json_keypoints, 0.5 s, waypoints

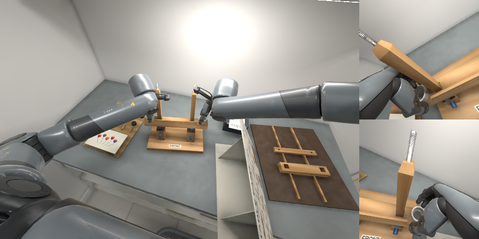R 601 63 167, -25 27 -93, 96 -5 -27, 49, tips 17 14 124, 26 79 125, 6 80 125, -13 40 66. L 544 299 160, -22 2 -98, -90 -39 20, 46, tips 17 -16 124, 26 -78 125, 6 -78 125, -13 -40 67. Base. Head 17 49. Camera 125 23 685, 63 20 -75, 30 -95 0
{"right": {"points": [630.1, 30.3, 278.9, 567.7, 64.2, 176.3, 633.7, 61.1, 158.0], "thumb": [16.8, 14.2, 123.8], "index": [26.5, 78.8, 124.6], "middle": [5.6, 79.8, 125.1], "ring": [-13.1, 40.1, 66.4]}, "left": {"points": [570.9, 297.5, 277.1, 514.7, 286.5, 166.7, 574.0, 312.1, 153.6], "thumb": [16.8, -15.7, 123.6], "index": [26.4, -78.0, 124.9], "middle": [5.6, -78.3, 124.7], "ring": [-13.1, -40.3, 66.8]}, "base": [0.0, 0.0, 0.000], "head": [0.304, 0.854]}

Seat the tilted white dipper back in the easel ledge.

{"right": {"points": [658.3, 51.7, 285.6, 573.4, 59.5, 194.5, 634.4, 63.5, 163.6], "thumb": [16.9, 14.1, 123.8], "index": [26.1, 78.4, 124.6], "middle": [5.6, 78.8, 124.1], "ring": [-13.1, 40.1, 66.5]}, "left": {"points": [571.0, 297.7, 277.0, 514.4, 286.6, 166.6, 574.4, 312.4, 153.4], "thumb": [16.8, -15.6, 123.6], "index": [26.6, -78.8, 124.9], "middle": [5.6, -79.1, 124.8], "ring": [-13.1, -40.1, 67.4]}, "base": [0.1, 0.0, 0.000], "head": [0.306, 0.853]}
